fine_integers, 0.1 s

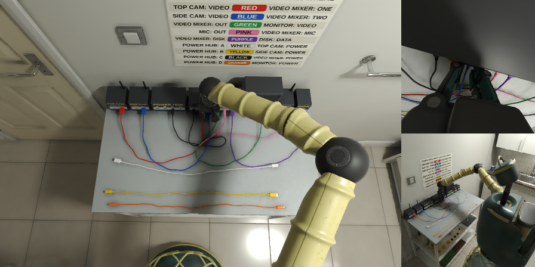R 831 -170 45, 0 0 -100, -5 -100 0, 20. Base. Camera 371 -115 1119, 33 -1 -94, -4 -100 0
83146,-17037,4508,31384,-823,32,1985,0,0,0

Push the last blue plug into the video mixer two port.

83191,-17055,4490,31391,-838,80,3485,-9,0,-1
